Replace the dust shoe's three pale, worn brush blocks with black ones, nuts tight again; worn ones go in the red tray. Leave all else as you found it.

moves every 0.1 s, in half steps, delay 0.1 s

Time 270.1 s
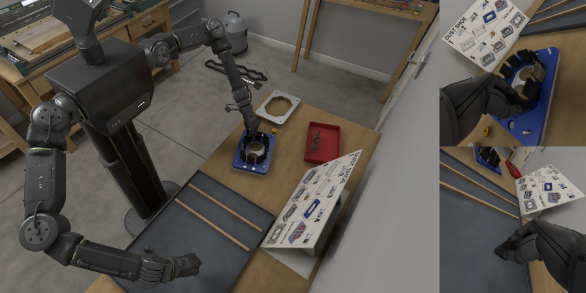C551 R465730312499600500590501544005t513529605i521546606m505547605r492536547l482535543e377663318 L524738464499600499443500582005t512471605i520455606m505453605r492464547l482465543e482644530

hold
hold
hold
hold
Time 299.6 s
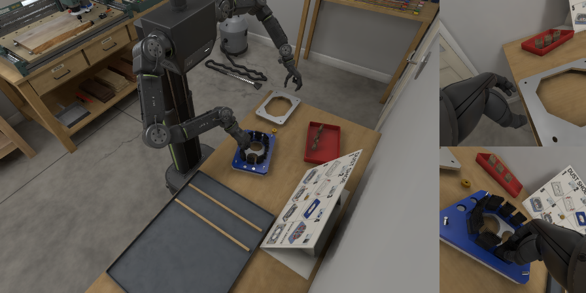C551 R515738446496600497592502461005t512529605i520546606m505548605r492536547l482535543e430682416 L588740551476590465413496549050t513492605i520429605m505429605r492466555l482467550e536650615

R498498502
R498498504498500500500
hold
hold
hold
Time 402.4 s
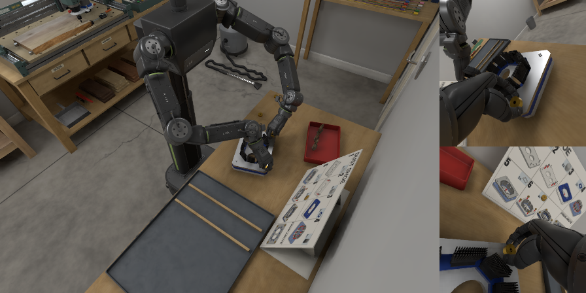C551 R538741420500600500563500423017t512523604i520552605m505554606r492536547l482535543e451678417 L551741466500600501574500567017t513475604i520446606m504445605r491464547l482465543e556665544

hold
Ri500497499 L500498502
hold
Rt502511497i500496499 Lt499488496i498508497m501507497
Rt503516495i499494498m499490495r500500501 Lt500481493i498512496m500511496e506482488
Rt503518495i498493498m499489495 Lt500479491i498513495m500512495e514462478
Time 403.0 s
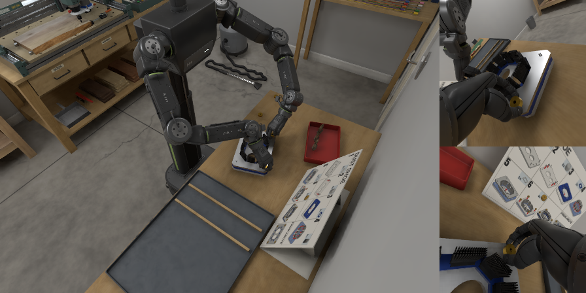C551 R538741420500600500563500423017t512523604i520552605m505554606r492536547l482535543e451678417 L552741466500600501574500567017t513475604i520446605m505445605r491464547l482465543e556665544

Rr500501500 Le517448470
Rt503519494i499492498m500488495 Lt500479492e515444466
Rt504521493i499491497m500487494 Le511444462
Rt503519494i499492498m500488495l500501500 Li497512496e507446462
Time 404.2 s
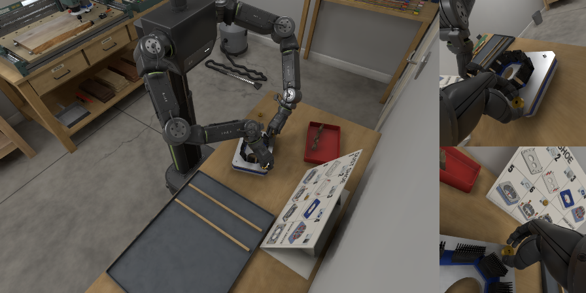C551 R538738420500600500574500433025t512520605i520556605m505558606r492537548l482534543e449675414 L552738466500600500563499577024t513479604i521443605m504442605r491464547l482465543e561646538

R492482500500406500500t500499500i500504500r500499503l501499505e471448455 L494482498498396500500t500502500i499498500r500500501l500500501
R494488500500414498500r500498505e479450460 L494486498496404500500r500503503l500501503e495416452
R494492498500430498500r500499504l500500503 L500492502498422500500i499499500m501500500r500502505l501502504e491444460
R496496500502442498500r500499504 L504496506500436498500r500501503l501501504e494472476
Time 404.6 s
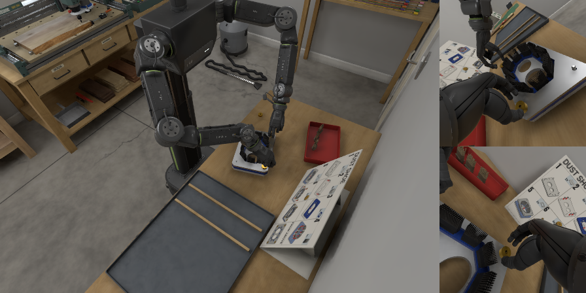C551 R537736420500600500596500472029t512518605i520560605m505561606r492534553l482533548e445668408 L551736465499600499518501598028t513480604i520440605m505440605r491466550l482466545e562634533

R498496502502448500500r500500502l500500502 L506500508502442498500r500500502l500500503
R500498502502450500500 L502500508502444498500r500500502l500500502
R500504502500438500500r500500501 L500506506500430500500t500501500e496512490
R498510500500422500500 L498512502500414500500r500500502l500500501e500544508
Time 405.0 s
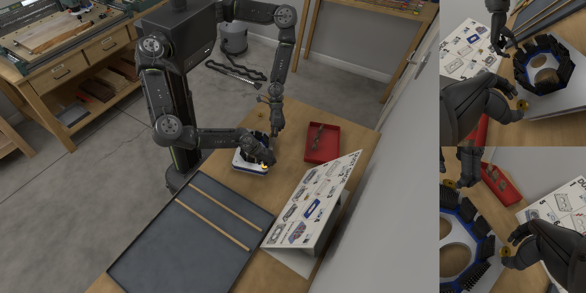C551 R537737421499600500600501501029t512518605i520560605m505561606r492534555l482533550e446663406 L552736465500600499486501599028t513481604i520440605m505440605r492466553l482467549e561632531

R500516498500422498500 L498518502500412500500r500500502l500500501e500570516
R502518498500442496500 L498524506502434500500e500570522
R502520500 L498526508e498558516
R500520502 L498524506r500500501e498544516
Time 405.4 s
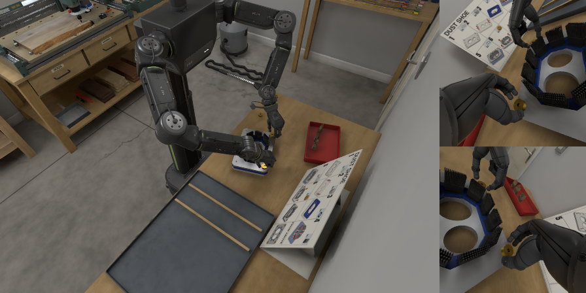C551 R537740420500600500594500535029t512518605i520560605m505561606r492534556l482533550e451660406 L551739465500600500450500587029t513481604i520440605m505440605r492466555l482467549e561641534

R498516502t500506500i500496500m500494499 L500518502t500497500i500503500m500504500e498534512
Ri500495500 Li500504500e498526510
Rt500506500i500495500m500494500 Lt500497500m500504500
Rt501500500i500495500m500495500 L498500502t500497500i500504500m500504500e500516512
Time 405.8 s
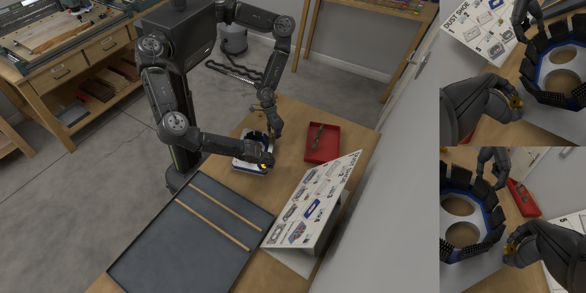C551 R537742420500600500593500536020t512523605i520556605m505556605r492534556l482533550e451662407 L551742466500600500448500586023t513479604i520443605m505444605r492466556l482467549e561646536

R500500504500506500500i500495500m501500500 L498498502500506500500t500500501i500504500m500504500e502514518
R498500502500518500500t501506499i500498500m500498499 L498498502500518500500t500502500i500504500m500504500e502518522
R498500502500532502500t501517495i499495498m500494497r500500498l500500498 L498500502500532500500t500499500i499500500m500501500
R496500502500544502500t503525492i498492497m499490496 L498500502500544500500t501488497i499504499m500505498r500500499e504506526
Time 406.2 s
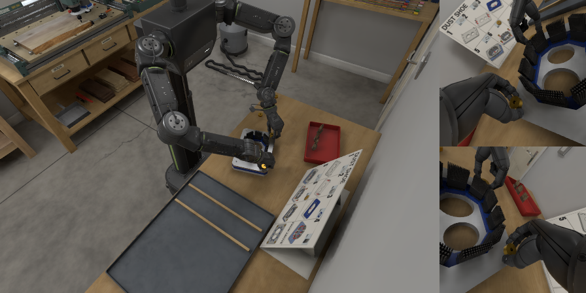C551 R537742420500600500595500530018t512523605i520554606m505554605r492534555l482533550e451661406 L551742465500600501454500589021t513480604i520446605m505446605r492466556l482467549e561647539

R498498504500552500500t504527490i498488496m500488495r500500497l501500498 L498500504498554500500t502479494i499509497m499509496r500500497l501500498
R498498504500558498500l501500498 L498498502498558500500t502476492i499512496m499511495
R500498504500560498500t506525490r500500498 L498498502498560500500t501483495i499509497m500508497
R500498502500562498500r500500498l500500498 L498498502500560500500t500486495m500506497r500500498l500500498
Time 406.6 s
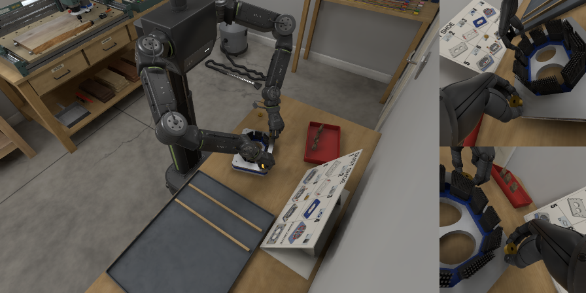C551 R537742420499600500600501502016t508525604i521552605m506554605r492534552l483533547e449663407 L552742466500600500482500598016t515476604i520446605m505448604r492467553l482467548e562646541

R500498502500562498500t509525490r500500498l500500498 L498498502500560500500t499486495r500500498
R498498502500562498500 L498498502500560500500t498483494i499510497m500507497r500500498l500500498
R498498502500560498500t510525490m498487494r500500498l500500498 L498498502500558500500t498481493i499512496m500507497r500500498l500499498
R498498502498552500500 L498498502500550500500t498479492i498513496m500508496r500500498
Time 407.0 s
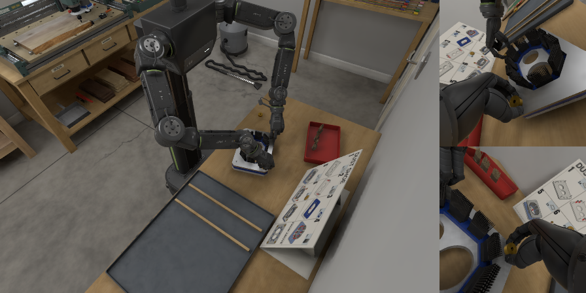C551 R537742420500600501595500470016t508525604i521553605m506554605r492533550l482533545e446670410 L552742465500600500514500599016t515476604i520446605m505449604r492467550l482466545e562641536

R498498502498540500500 L498498502502540500500r500499498l500499498
R500498502500526500500t511525490i497489496r499501499l500501499 Lr500499498
hold
R498498502500506500500
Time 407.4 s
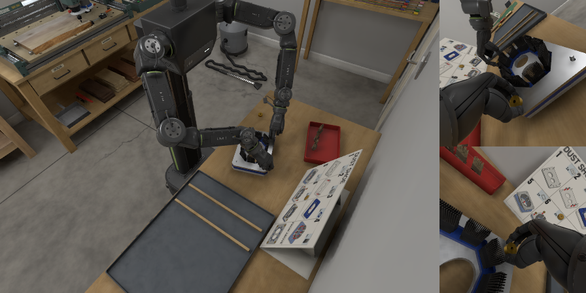C551 R537742420500600501589500454016t509525604i520553605m504554605r492534548l482534543e447673412 L552742465500600500530500595016t515475604i519445605m504449604r492466548l482465543e561638532

L498498504500502500500t497479492r500499499l500499499
Ri498488495m500488495r500501499l500501499
hold
Rt506516495i499492497m500493497 Lt497487496i500508497m500505498
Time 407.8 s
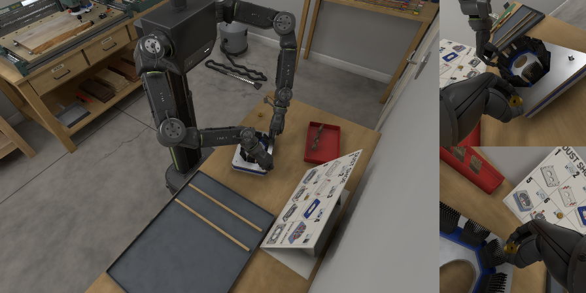C551 R537742420500600500589500454016t510525604i520554605m504554605r491535548l482535543e447673412 L552742465500600500531500595016t515475604i519445605m504449604r492465547l482464543e561638532

Rt501503500i500499500m500499500r500499501l500499501 L496498502t500498500i500501500m500501500
R500494502500498500500t500499500i500501500m500501500 L496496502500498500500t500501500i500499500m500499500
R498488502500492500500t500499500i499501500m500501500 L496490502500492500500t500501500i500499500m500499500
R498482502500484500500t501498499i499502500m500502499 L498482502500484500500t500502500i500498500m500498500
R498476502500470500500i500502500 L498476502500470498500t500502500i500498500m500498500
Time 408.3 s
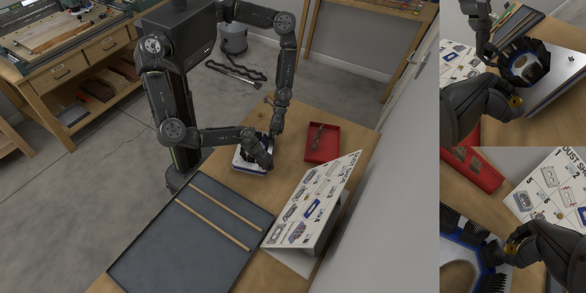C551 R537741420500600500590500456021t510522605i520555605m504556605r492534548l481534544e446672411 L551741466500600500529500596020t515478604i519443605m504446605r492465547l482464543e561638532

R498474502500450500500t501494500i500505500m500505500r500500502l501500501 L498474502500450498500t500503499i499497500m500497499
R498480504500424500500t501496500i500504500m500503500l500500503e505442468 L498478502498424500500t500502500e513520546
R496486502500404500500t502497500r500501504l500499502 L498486502498404500500t499502500i500499500m500497500r500500502l500501501e509552556
R498494500500398500500m501500500r500500503l501498503 L498494504498398500500m501497501r500501503l501502503e503570552
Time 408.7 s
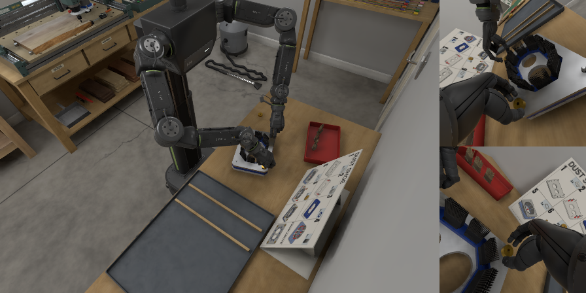C551 R537738421499600500598501482029t511518604i520560605m504560605r492534550l482534546e446665407 L551738466500600500501500600026t515480604i518440605m504443604r492465547l482464543e563639539

R498500494500402498500t501500500r500500503 L500502504500400500500t498501500i501500500r500501506l501502505
R502506494500426496500l501499502 L500512506500422500500m501498501l500501503
R504514496502454496500r500500502l500500501 L500520504
R502516500 L498522502r500500502l500500501
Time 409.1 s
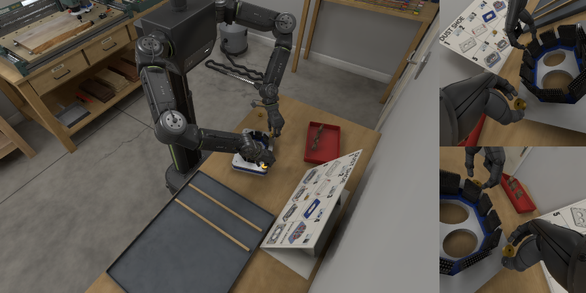C551 R537739420499600500595501530030t512518604i520560605m505560605r492534554l483532548e451659405 L551738466500600500454500589028t513481604i519440605m505440605r492466553l482467547e562649543

R500518500i500499500l500501502 L498520502t500500501i501501500m500501500r500500502l501501503
R498512502t500504500i500495500m500496500r500500501 Lt500496501i501505500m500505500
Ll500500502
Rt500504500i500495500m500496500 L498502502t500495500i500505500m500505500
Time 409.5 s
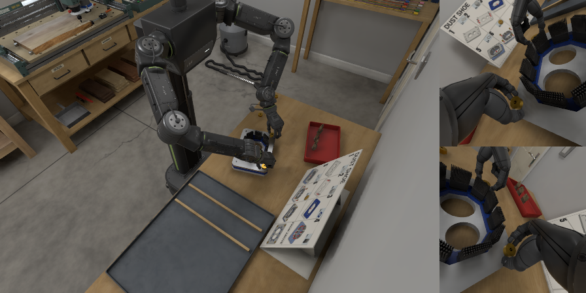C551 R537742420500600501593500536025t512520604i520558605m505558605r492534555l482533550e452661407 L551741466500600500449500586024t513480605i520443605m505443605r492466555l482468550e561652543

Rt500504500i500495500m500496500 Lt500494500i500501500m500505500
R498498502498510500500t500499500i500495500m500496500 L498500502500510500500m500505500
R498498502498524500500t500501500i500499500m500499500 L498500502500522500500t500494498i499505499m500503499
R498500502500538500500t501511497i499495498m500496498r500500499l500500499 L498500502500538500500t501485494i498510497m500507496r500500498l500500498
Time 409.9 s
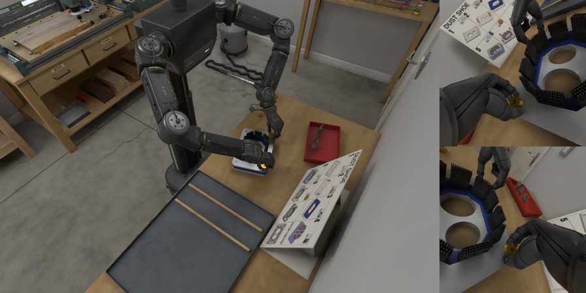C551 R537742420500600500594500534021t512521604i520553606m505555605r492534556l482533550e452660406 L551741466500600500451500587019t513477605i520444606m505446606r492466555l482467550e561652543

R496500502500548500500t502521493i499491496m499492496r500500497l500500498 L498500502500548500500t501482494i498511497m500508496l501500498
R498498502500554498500t503525491i498488495m499489495l501500498 L498500502500556500500r500500497
R498498502500558498500t503518494i499491497m499492497l501500498 L498500502500558500500t500482494i499512497l501500498e504460478
R498498502500562498500t503514496i499493498m500493497r500500498l501500498 L496500502500560500500t499479492i499513495m500508496r500500498
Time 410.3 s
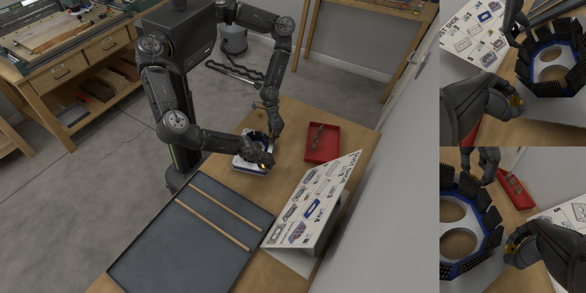C551 R537742421499600500599501511016t511525603i520552605m505555605r492534553l482533548e450661406 L552742466500600500473500596016t515475604i520445606m505448605r492466553l483467548e562648542

R498496500500562498500t505515496m500492497r500500498 L496500502500562500500t498477491i498515495m500509496r500500498l500500498
R498496498500562498500t506517494i498493498m500490496r500500498l500500498 L496500502500562500500r500500498l500500498
R498496498498562498500t507520493i498492497m499488495r500500498l500500498 L496498502500562500500t495478491r500500498
R498498498498556498500t508522492i498492497m499487495r500500498 L496498502502556500500r500500498l500500498
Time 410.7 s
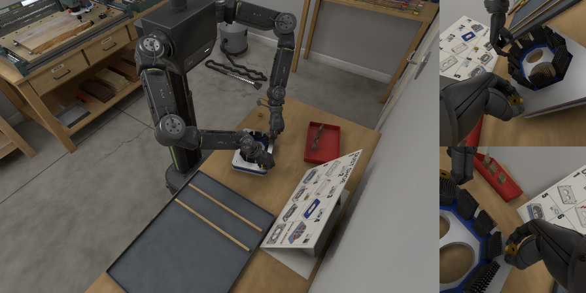C551 R537742421500600501598501479015t509525603i520550605m506555605r492534551l483533546e447668409 L552742466500600499505501600015t518474604i520445605m505449604r492466550l482467546e562642537

R498496498498548498500r500500498l500501498 L496498502502546500500
R498496498500534498500t510522492r500501498 L496498502502534500500t492479491i498516494r500499498l500499499
Rt511522492 Lt490479491l500499499
R498498498500510500500 Lt488480492i498517494
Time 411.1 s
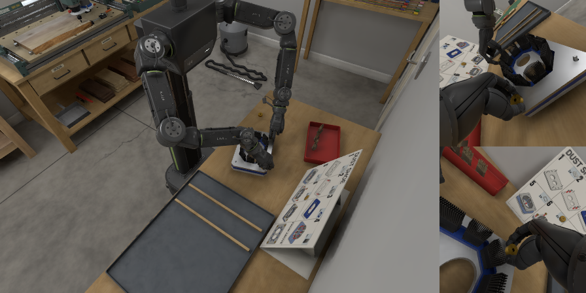C551 R537742421500600501590500456015t507524603i520549604m506555605r492534548l482534544e447672411 L552742466500600500528500596014t521473603i520443606m504450604r492466548l482466544e561639532

Rt512523491m499487494r499501499l500501499
Lt486480491r499499499l500499499
hold
Rt512521493i499495498m498488495r500501499
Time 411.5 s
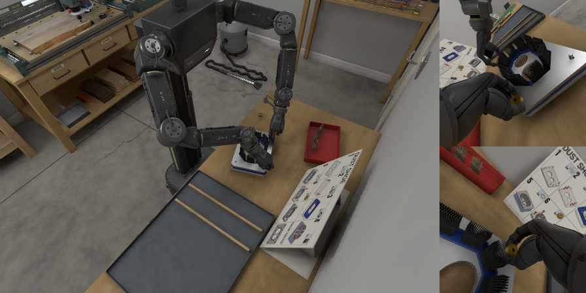C551 R537742421500600501589500454015t508525603i520549604m507555605r491535547l482535543e447672411 L552742466500600500530500595014t520473604i519443606m504450604r492465547l482465543e561638532

Rt506510498i499498499m499494498
Rt499500500i499500500m501500500r500499500
R498492498500496500500t500499500i500501500m500501500r500499501
R498486498500490500500t501499500i500502500m500502500
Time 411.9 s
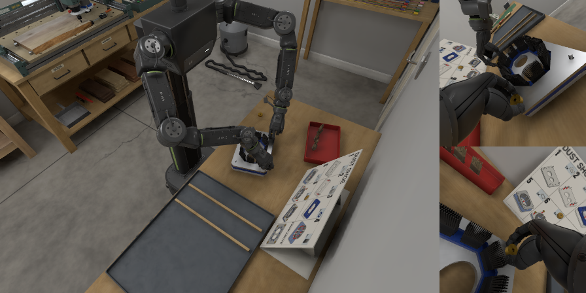C551 R537742421500600500589500454018t507523604i520550604m507556605r491535547l482535543e447672411 L552742466500600500531500595014t519473604i519444606m504449604r491465547l482465543e561638532

R498478500500478500500t501499500i500502500m500502500
R498474502500464500500t500497500i500503500m500504500e500464478
R496474502500444500500t503496500i500507500m499503500r500499502l501498502
R492480502500424500500t504497500m499501500r500499505l500499504
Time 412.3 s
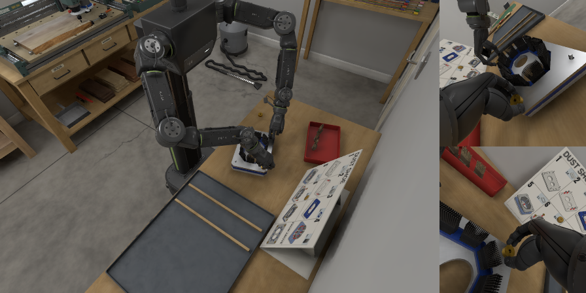C551 R537739420500600500594500465024t508520604i520554605m507560605r491535548l482535543e446668408 L552742466500600500531500595015t519474604i519444606m504449604r491465547l482465543e561638532

R492490500500410500500t504499500m499500500l500499503
R492498500500404500500l500500502
R498506496500420498500r500500502l500500501
R502512496500450496500l500500501
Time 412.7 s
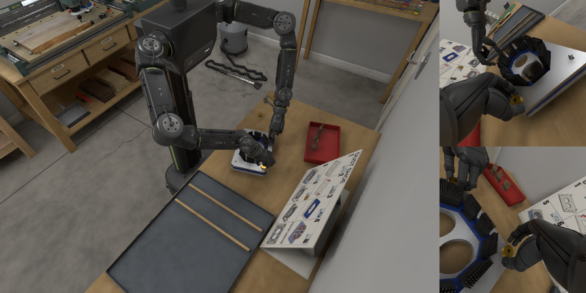C551 R536738421498600500599502511029t512518604i520560605m505560605r492534552l482533547e449658405 L552742466500600500531500595015t519474604i519444606m504449604r491465547l482465543e561638532

R502516496500476496500r500500502l500500501
R500516502r500500502l500500501 Lt487479491i499516495m501506497r500499500
R498512504t501504500i500497500m500495500l501500503
hold
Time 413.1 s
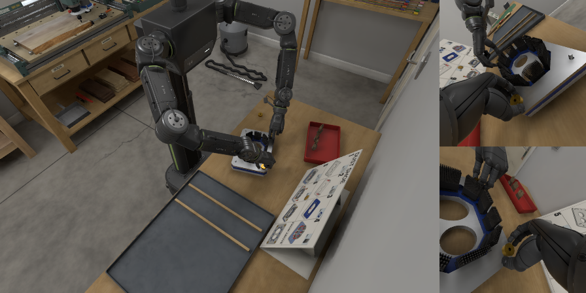C551 R536741420500600500597500526029t512518604i520560605m505560605r492534555l482533548e451658405 L552742466500600500531500595015t519474604i520444606m504449604r491464547l482465543e561638532

Rm500495500
R498500502t500503501i500497501m500495500
R498498502500508500500m499500500
R496500502500520500500t500498500i500496500m500501500e504496500
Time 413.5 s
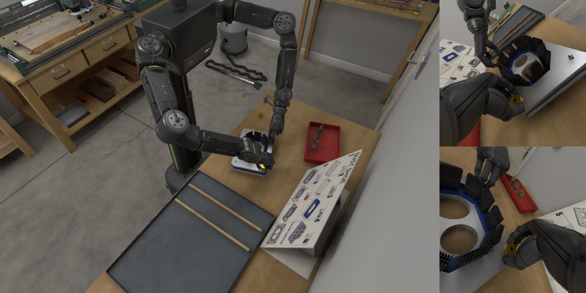C551 R536742420500600500597500526021t513522605i520556605m505555606r492534555l482533550e451658405 L552742466500600500530500595015t518474604i521444606m504449604r491464547l482465542e561638532

R496500504500536500500i500494500
R496500504500550500500t500507498i499497499m500497499
R498498504500560500500t501517496i499493498m500492497r500500498l500500498
R498498502500566500500t502525492i498489496m500488495
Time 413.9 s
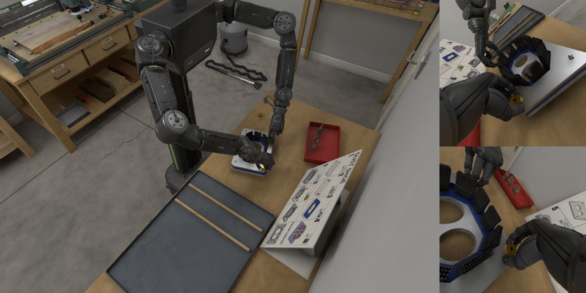C551 R536742420500600501600500508019t512523604i520554606m505555605r492534555l482533550e449661406 L552742466500600500530500595015t518474604i521444606m504448604r491464547l482465542e561638532

R498498500498568498500t503525491i498487495m499487494r500500497
R498498500498568498500m499486494l501500498
R498498498498564498500t506523491i498489496r500500498
R498496498498554498500r500500498l501500498
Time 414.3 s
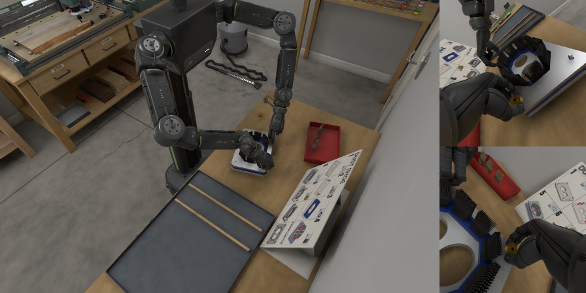C551 R536742420500600501596500474015t509525604i520551605m506556605r492534552l482533547e446668409 L551742466500600500530500595015t517473604i521444606m504448605r491464547l482465542e561638532

R498496498500540500500t509524491i498491497r500500498l500500498e510516512
Lt497483493i497518494m500509497
Rt511525490i498492497r500500498l500500498 L498500506500500498500t511488496i496517495m499510496
R498498496498504500500 L498500506t512490497
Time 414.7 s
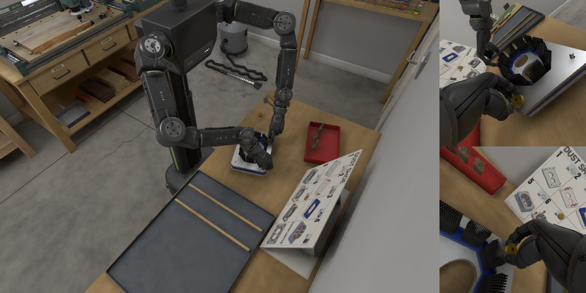C551 R536742420500600501589500455015t507525604i520550605m506556605r492533550l482533545e447671410 L551742465500600500531500595000t502460598i522445606m505451604r491464547l482465542e561638531

Rt512525490m498485494r500501498l500501498 Lt512490497i496517495m500508496
L498500506t511489496m500508496
Rt513525490 Li496519494m500509496
Lt511488496
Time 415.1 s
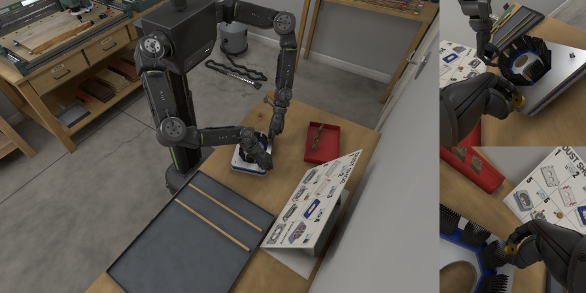C551 R536742420500600500589500454015t509525604i521551605m505555605r492534548l482534543e447671410 L551741465500600500531500595000t503461599i522445606m505453604r491464547l482465542e561638532

Rt512525490i497490496m500487494r500501499l500501499
Rt506513496i498495498m500493497r500501500
Rt499500500i500499500m500501500r500500501l500499500
R498498500t498499500i500501500r500499501l500499501
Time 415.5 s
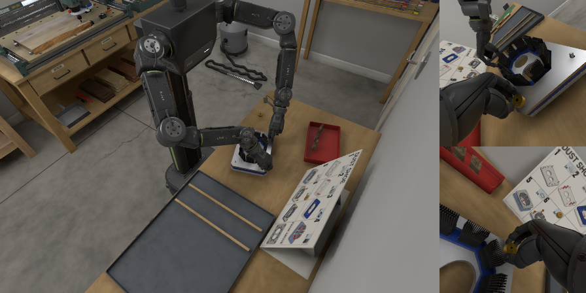C551 R536742420500600500589500454016t510525604i522552605m505554605r492535548l482535543e447671410 L551741465500600500531500595000t503461600i521445607m506454604r491464547l482465542e561638532

Rt499499500m500502500
R498492502t500499500i499502500m500502500 L500494506
R498480502t500498499m500503500 L500484506
R498466502t501494500i499506500m500505500r500500502l500500501 L500468506
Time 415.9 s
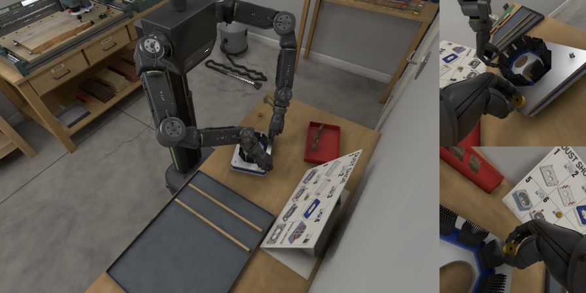C551 R536741420500600500588500453021t509522604i522555605m505557605r492534548l482534543e447670410 L551741465500600500532500595000t503461600i521445607m506454604r491464547l482465542e561638532

R498450504t502495500i499506500m500503500r500500503l501498502 L500452504t511486494i497520493m499510495
R498452512500498500500t503496500i498506499m500503500r500499503l501499504 L500450512500496500500t506492496i499508497m499509496l500500501
R501464528500494500500t502496500i499505500m500504500r500499503 L502464524500494500500t505506502i501492502m499499499r500502502l501502502
R501482552500488500500l500500502 L509482546500488500500t504522505i502481504m499489500r500501504l501501504
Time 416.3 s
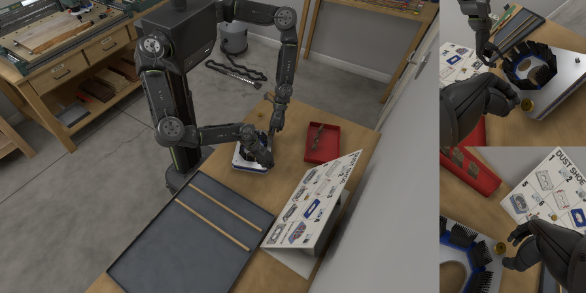C551 R536735420500600500589500454032t511517604i520562605m505561605r492533552l482533547e446668408 L551735466501600500530500595000t508458599i518461602m507452605r491464547l482465543e562632534

R506492582500482500500r500500502l500500501 L515494570500480500500t504527505i503477503m500484500r500501505l501501506
R506498612500476500500l500500501e528514517 L520498598500472500500i501483502m500487501r500501504l500501505
R507498640500470500500t501500500m501500500l500500501e538518525 L524498624500466500500r500500502
R507498664500466500500r500500501l500500502e549522533 L527498642500460500500i499497500m499498500r500500502
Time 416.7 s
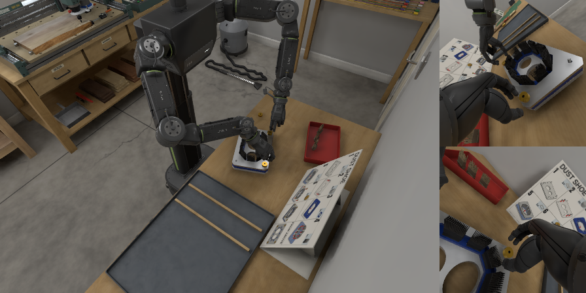C551 R537734432500600500593500462035t506516603i520564605m505564605r492533554l482533548e449669410 L554734477501600500520500598034t513484605i520437606m506437605r492466553l482467549e565632549

R507500672500464500500t507499501e555526541 L529498653500458500500l500500501
R507498672500462500500t502500500 L529500655500458502500r500500502
R507498670502462500500r500501501 L529500653500458502500
R505498668502462500500t499500500 L527500652500456500500
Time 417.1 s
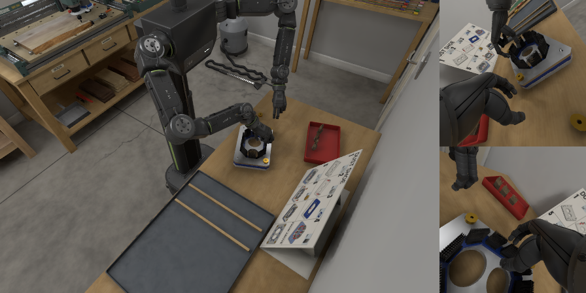C551 R539734458500600500598500481037t514514604i520564605m506564605r492533555l482533550e458674417 L559734500501600500498500600037t513486605i520436605m505436605r492466555l482467550e564634576

R505498668502462500500t499500500e569524567 L527500652500456500500e435514663
R505500670500462500500m500499500e571520575 L527500654500456500500e421516658
R505500672500462500500e574518583 L529500653500458500500e409514646
R505510668502466500500t510501501e566520589 L527512648502462500500e414514620
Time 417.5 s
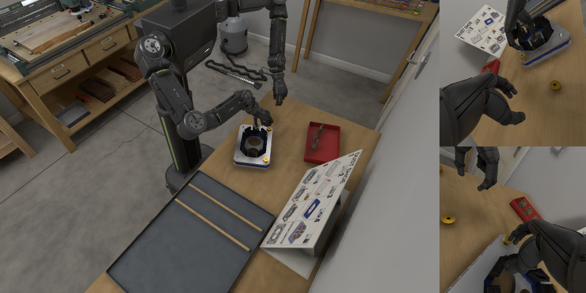C551 R540733483500600500600500501038t507514604i520564605m506564605r492534555l482533550e469677428 L563734523500600499475501597037t513486605i520436605m505436605r492466555l482467550e552637601

R505528648502474500500t503501500e552526591 L524530630502470500500e432516583
R504544618502482498500e536528585 L520546602502480500500
R504550584 L513550572
R499544552 L507542546
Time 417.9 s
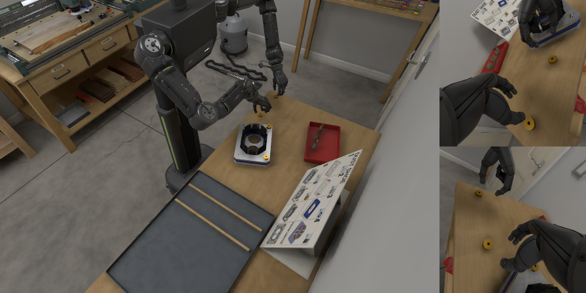C551 R541738506500600500599500515037t513515604i520564605m505564605r492534555l482533550e475681441 L567738543500600499460501592037t513486605i520436605m505436605r492466555l482467550e543639612

R499526528
L498512512
R498504504500500500500
hold
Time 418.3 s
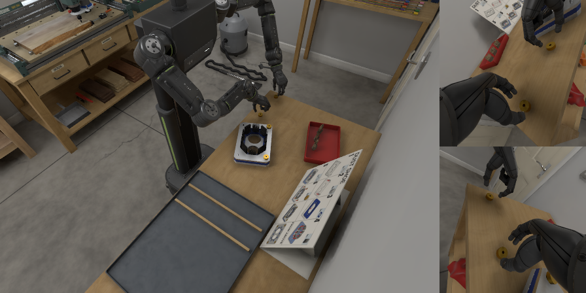C551 R541742511500600500599500516037t513515604i520564605m505564605r492534555l482533550e476683445 L568743547500600500459500591037t513486605i520436605m505436605r492466555l482467550e543641612

hold
hold
hold
hold
